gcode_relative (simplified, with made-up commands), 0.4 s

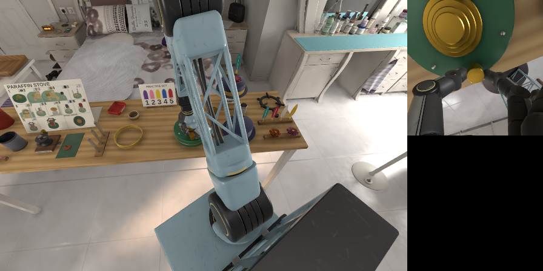R 539 -130 97, -3 -3 -100, -84 -54 4, 25, tips 0 -25 175, 30 122 159, 0 24 177, -30 122 159. Base. Camera 2 161 870, 50 -35 -79, -57 -82 0

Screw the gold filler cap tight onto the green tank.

G91 G1 X-0.1 Y-0.9 Z-0.3 A0.2 B0.1 C-33.9 S10.8
